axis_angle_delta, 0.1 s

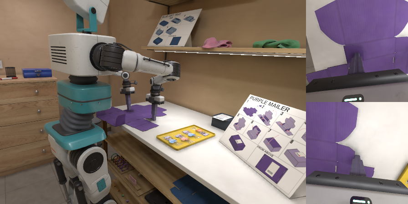R 501 -60 16, 0 0 -100, 0 -100 0, 0. L 501 209 22, 0 -18 -98, 0 -98 18, 0. Base. Camera -373 -859 459, 71 66 -26, 69 -72 5

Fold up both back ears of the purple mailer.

right position: 0.0 0.0 0.0
left position: 0.0 2.2 0.3; rotation: 1.00 0.04 -0.01 3.4
base: 0.0 0.0 0.0
